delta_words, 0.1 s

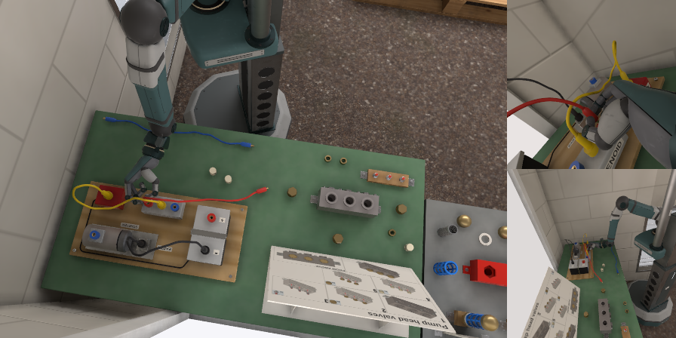R -302 1080 231, 32 23 -92, -95 8 -31, 1, tips 16 35 106, 18 57 108, 6 45 61. Base. Camera 1174, 1 96 30, 100 -1 0

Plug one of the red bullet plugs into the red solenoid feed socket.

R down 4 tipnear 3 ccw 1 tipleft 3 close 1t502511495i502489494m500500501 B500500500
